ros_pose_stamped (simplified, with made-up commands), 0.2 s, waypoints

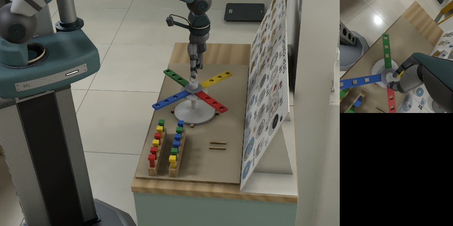R 186 479 160, 47 -38 -79, -63 48 -61, 7, tips 14 31 125, 16 62 125, 7 44 74. Base. Camera 1473 -173 1061, -74 32 -59, 44 90 -6
pose: {position: {x: 0.1856, y: 0.4788, z: 0.1599}, orientation: {x: -0.417, y: 0.851, z: -0.290, w: 0.135}}
gripper: {position: 0.0073}
thumb: {thumb_x: 0.0139, thumb_y: 0.0306, thumb_z: 0.1249}
index: {index_x: 0.0158, index_y: 0.0619, index_z: 0.1252}
middle: {middle_x: 0.0066, middle_y: 0.0440, middle_z: 0.0744}
base: {forward: 0.0000, left: 0.0000, turn_left: 0.000}

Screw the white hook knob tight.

pose: {position: {x: 0.1884, y: 0.4797, z: 0.1597}, orientation: {x: -0.189, y: 0.927, z: -0.316, w: 0.062}}
gripper: {position: 0.0058}
thumb: {thumb_x: 0.0159, thumb_y: 0.0326, thumb_z: 0.1239}
index: {index_x: 0.0148, index_y: 0.0615, index_z: 0.1256}
middle: {middle_x: 0.0066, middle_y: 0.0439, middle_z: 0.0745}
